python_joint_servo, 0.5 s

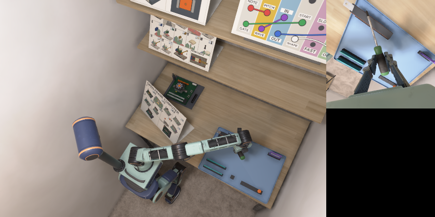R joints 67 53 28 49 -20 85 -97, 395 -526 136, 0 4 -100, 78 -63 -3, 28. Torso joints 261. Base. Camera -65 -619 1800, 26 37 -89, 52 -83 -19
arm.servo_j([1.170, 0.921, 0.483, 0.850, -0.356, 1.475, -1.700])
arm.gripper.move(0.028)
torso.move(0.261)
base.move(0.000, 0.000, 0.000)

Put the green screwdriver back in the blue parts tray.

arm.servo_j([1.117, 0.878, 0.331, 0.889, -0.255, 1.414, -0.996])
arm.gripper.move(0.022)
base.move(0.000, 0.000, -0.001)
